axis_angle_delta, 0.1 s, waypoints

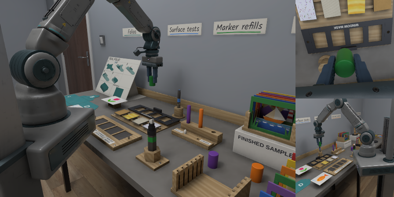R 517 -294 204, 1 0 -100, 67 75 1, 31. Base. Camera -502 -449 422, 94 17 -29, 17 -99 -2

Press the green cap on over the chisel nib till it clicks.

position: -10.4 -1.5 0.0; rotation: 0.16 0.16 0.97 2.4; gripper: 2.4
base: 0.0 0.0 0.0
